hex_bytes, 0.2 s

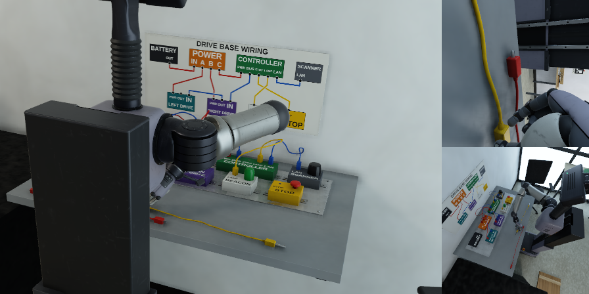R -179 716 1254, -54 80 24, -35 5 -94, 12, tips 13 22 104, 13 57 105, 6 36 62, -8 34 56. Base. Camera 735, 2 38 92, 100 -5 0

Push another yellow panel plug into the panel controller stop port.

80C7FB81880B8007F4D78800800800800800800800800800800800800800800800
